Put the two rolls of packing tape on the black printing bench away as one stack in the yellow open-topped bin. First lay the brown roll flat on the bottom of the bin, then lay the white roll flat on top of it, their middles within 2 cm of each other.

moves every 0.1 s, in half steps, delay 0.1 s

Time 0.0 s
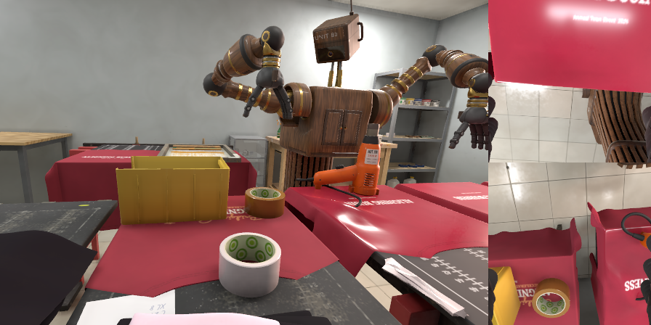C512 R516500456500600500597500522126t500425645i523574647m500574647r477574647e463472516 L717521481500600500403500478127t500576645i523426647m500426647r477426647e724421556

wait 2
R499500498500498500500
R500500497500496500500
R499500496499494498500
R498500494497490500500
R496502490497486500500
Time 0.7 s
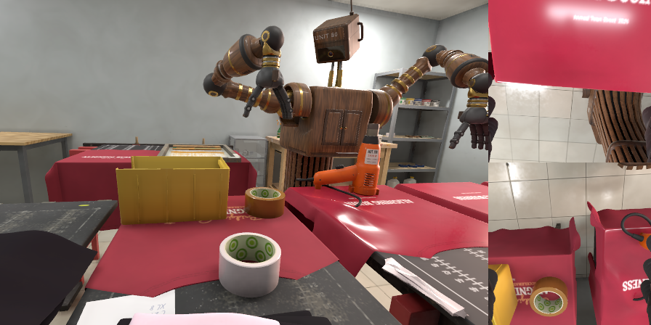C512 R516501455500600499596500528126t500425645i523574647m500574647r477574647e463473516 L717521481500600500403500478127t500576645i523426647m500426647r477426647e724421556

R497502487496484498500
R498504486496482498500
R495504483494480500500
R494504481494476500500
R496504480494474500500
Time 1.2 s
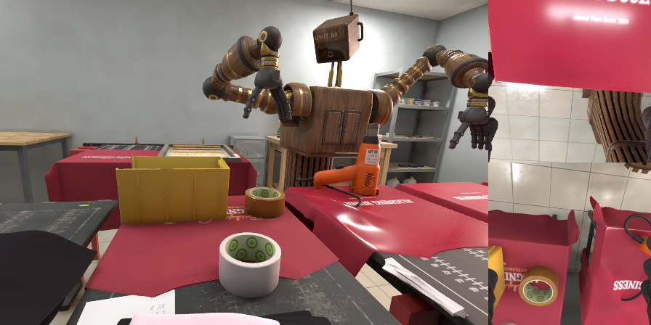C512 R515502450502600495589500545126t500425645i523574647m500574647r477574647e463478514 L717521481500600500403500478127t500576645i523426647m500426647r477426647e724421556

R494506478494472500500
R494506478493470501500e501536483
R493506474493468501500e501538483
R492508473493466501500e502528485
R492510473493464501500e504528486
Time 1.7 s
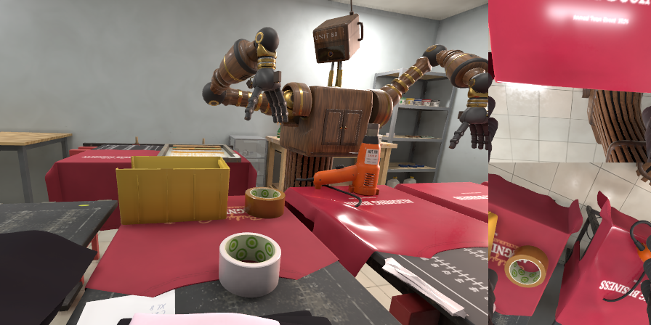C512 R513504443504599490572504569126t500425645i523574647m500574647r477574647e463484510 L717521481500600500403500478127t500576645i523426647m500426647r477426647e724421556

R495508473491462502500e502530487
R493508471490462504500e505528485
R492510470490460504500e507528483
R492512470491458505500e507530483
R494514468491458505500e508532482
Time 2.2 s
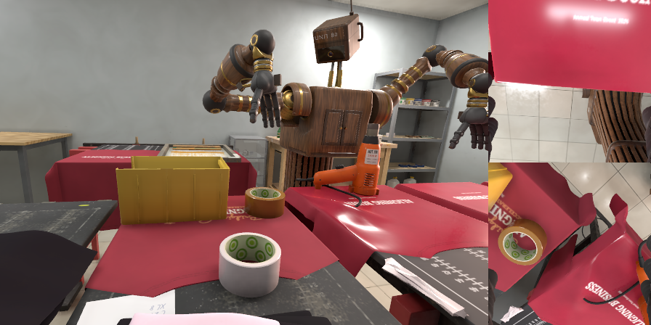C512 R511506436507599484544511589126t500425645i523574647m500574647r477574647e464490507 L717521481500600500403500478127t500576645i523426647m500426647r477426647e724422556

R494514468490458506500e508532482
R494514468490458506500e510532484
R494514468490458506500e513530481
R495516467491456508500e511534482
R495518470491456511500e514532482
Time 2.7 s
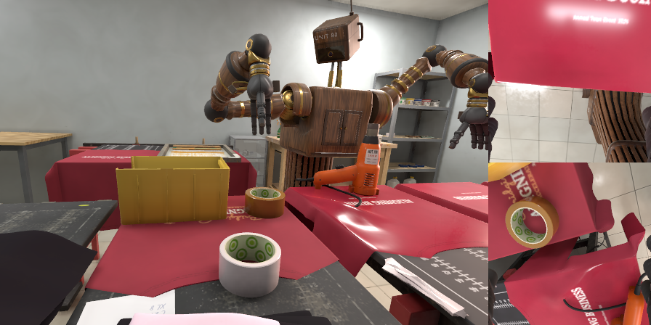C512 R509511427509597479504521598126t500425645i523574647m500574647r477574647e467499502 L717521481500600500403500478127t500576645i523426647m500426647r477426647e724422556

R496520469491456511500
R496520469491458511500
R498518470491458511500
R498518473492458509500
R499520474492458509500
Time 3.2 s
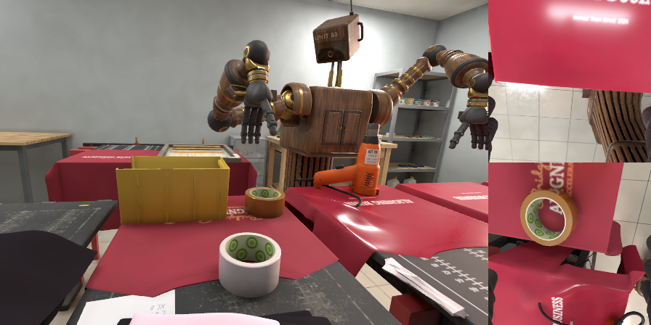C512 R508517417509596474458527586126t500425645i523574647m500574647r477574647e472510495 L717521481500600500403500478127t500576645i523426647m500426647r477426647e724421556

R499522474492458512500
R499522474492460512500
R502520475494462511500
R501520477494464511500
R503520479494464511500
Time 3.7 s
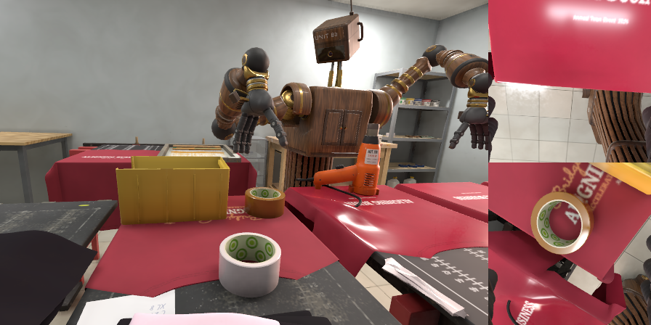C512 R508523410510595472426526562126t500425645i523574647m500574647r477574647e477518491 L717521481500600500403500478127t500576645i523426647m500426647r477426647e724421556

R503520482495466510500
R503520482496468511500
R503518482496468511500
R505518485495470510500
R504518486497472508500
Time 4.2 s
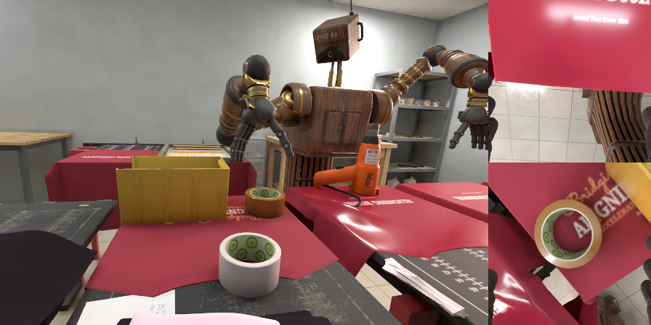C512 R509528405509595471408519534126t500425645i523574647m500574647r477574647e482523488 L717521481500600500403500478127t500576645i523426647m500426647r477426647e724421556

R502516487497474508500
R504514489497478508500
R505514490498480507500
R505510490498482507500
R505510493500484506500
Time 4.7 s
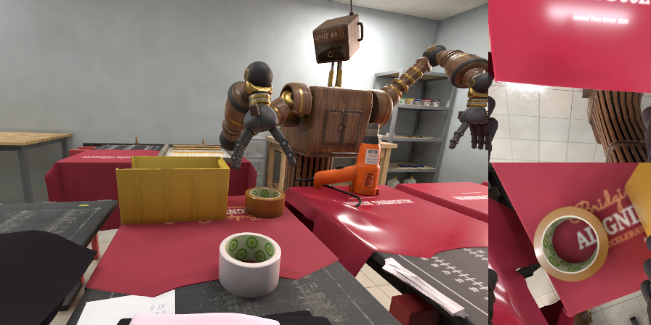C512 R510532402509595471402514515126t500425645i523574647m500574647r477574647e485526486 L717521481500600500403500478127t500576645i523426647m500426647r477426647e724421556

R503508495498486504500
R503508495498488504500
R502506496500490503500
hold
R500500500498498501500
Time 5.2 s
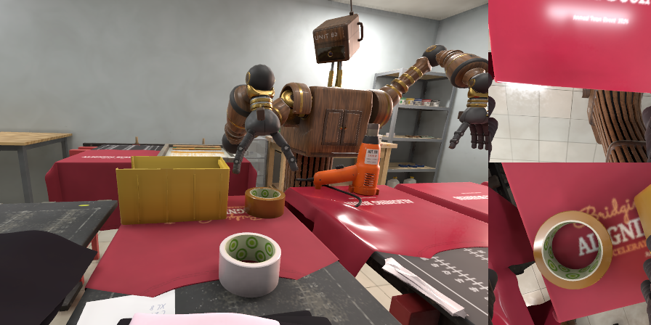C512 R511535400509596472401510503126t500425645i523574647m500574647r477574647e488529484 L717521481500600500403500478127t500576645i523426647m500426647r477426647e724421556

R500500500498498501500
R500500500
hold
hold
R500510500501500502500
R502522499503500503500
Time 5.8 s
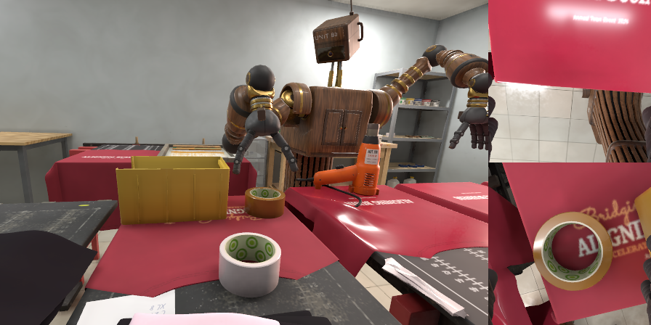C512 R511535400509595471400510502126t500425645i523574647m500574647r477574647e488529484 L717521481500600500403500478127t500576645i523426647m500426647r477426647e724421556

R503538495505500503500t500504502i500498501m500498501r500498501
R503552492508502506500t500503500i500497500m500497500r500497500
R502558490t500507502i500497501m500497501r500497501
R502554490t500515504i500492502m500492502r500492502
R502542496t500502499i500497499m500497499r500497499
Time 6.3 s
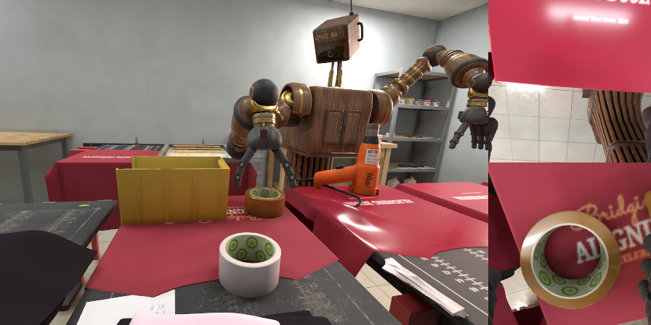C512 R511548398505597476400506503124t500429646i523571647m500571647r477571647e493536484 L717521481500600500403500478127t500576645i523426647m500426647r477426647e724421556

R500526500498500501500t500500498
R500512500t500498499i500502499m500502499r500502499
Rt500515502i500493502m500493502r500493502
Rt500502501i500498501m500498501r500498501
Rt500510502i500493501m500493501r500493501
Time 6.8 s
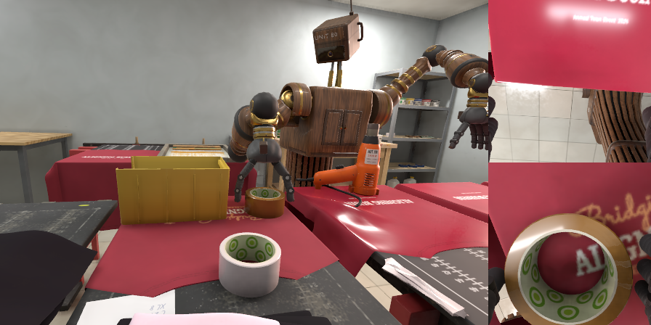C512 R511553398504597475400505503110t500438648i523565648m500565648r477565648e493538486 L717521481500600500403500478127t500576645i523426647m500426647r477426647e724421556

Rt500492497i500498498m500498498r500498498
Ri500493498m500493498r500493498
Ri500492498m500492498r500492498
Rt500503499i500499500m500499500r500499500
Rt500520501i500495501m500494501r500495501
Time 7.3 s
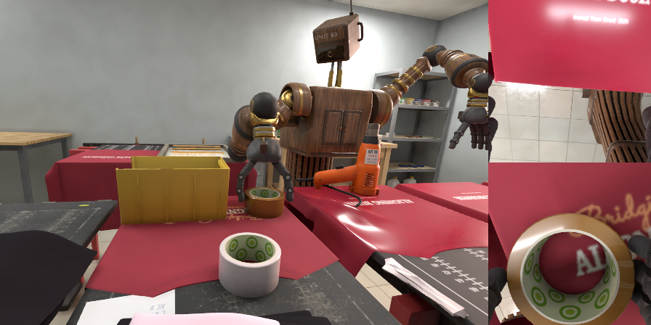C512 R511553398504597475400505503106t500432645i523556646m500557646r477556646e493538485 L717521481500600500403500478127t500576645i523426647m500426647r477426647e724421556

Rt500533501i500490502m500489502r500490502
Rt500539498i500482501m500481501r500482501
Rt500533497m500477500r500483500
Rt500533497i500483500m500475500r500481500
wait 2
Ri500484500
